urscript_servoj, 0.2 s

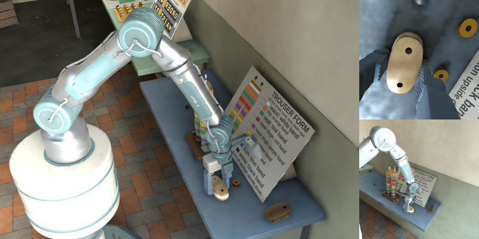R joints 33 41 110 8 24 49, 485 -283 16, 10 0 -99, 99 0 10, 49. Torso joints 109. Base. Camera -8 -1138 1041, 29 74 -60, 92 -39 -4
servoj([0.5846, 0.7178, 1.9223, 0.1454, 0.4159, 0.8545])
rq_move(117)
set_torso([0.109])
set_base([0.000, 0.000, 0.0000])

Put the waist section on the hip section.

rq_move(137)
